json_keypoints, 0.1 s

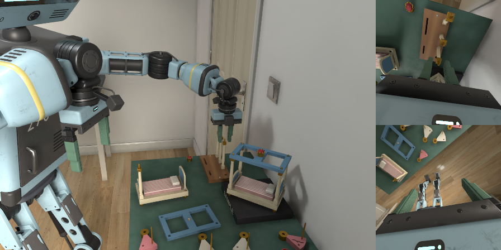R 362 -203 1160, 0 -1 -100, 0 -100 1, 110. L 604 325 957, 0 0 -100, 92 39 0, 28. Base. Camera 707 -703 1496, -22 88 -43, 97 24 1
{"right": {"points": [361.9, -202.2, 1279.6, 362.5, -138.1, 1159.1, 362.3, -268.1, 1160.1]}, "left": {"points": [605.0, 324.1, 1076.5, 626.2, 333.9, 956.4, 582.5, 315.2, 956.6]}, "base": [0.0, 0.0, 0.000]}

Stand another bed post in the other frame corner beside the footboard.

{"right": {"points": [361.8, -202.1, 1279.7, 362.4, -138.0, 1159.2, 362.2, -268.0, 1160.2]}, "left": {"points": [604.8, 324.2, 1063.5, 626.2, 333.9, 943.5, 582.5, 315.2, 943.6]}, "base": [-0.1, -0.1, 0.000]}
